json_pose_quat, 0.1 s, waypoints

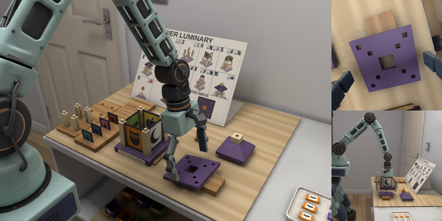R 433 -164 845, -1 -21 -98, -100 4 0, 138. Base. Camera -156 -507 1447, 69 50 -53, 57 -82 -3
{"arm": {"position": [0.433, -0.164, 0.845], "rotation": [0.079, 0.688, -0.718, 0.073], "gripper": 0.138}, "base": [0.000, 0.000, 0.000]}

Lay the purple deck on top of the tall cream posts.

{"arm": {"position": [0.431, -0.169, 0.837], "rotation": [0.076, 0.684, -0.722, 0.069]}}
